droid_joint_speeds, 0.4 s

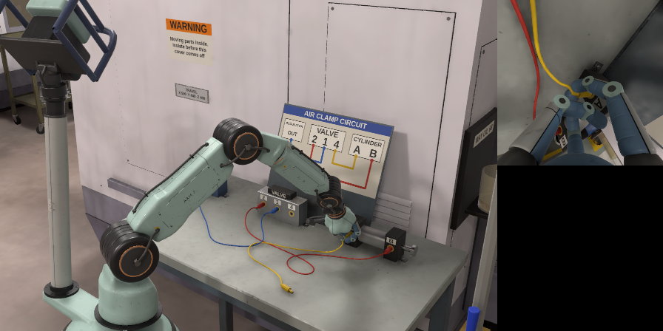R joints 24 41 85 43 23 -59, 641 -236 46, 53 0 -85, 85 0 53, 22, tips 0 28 101, 9 -11 136, -7 -12 135. Torso joints 278. Base. Camera -734 -939 958, 72 57 -40, 62 -78 -1

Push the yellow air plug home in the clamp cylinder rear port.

[0.03, -0.07, 0.14, 0.16, -0.04, -0.18, 0.86, 0.000, 0.000, 0.000, -0.003, -0.005, -0.006, 0.003, -0.005, -0.006, 0.000, 0.001, 0.000, 0.001]
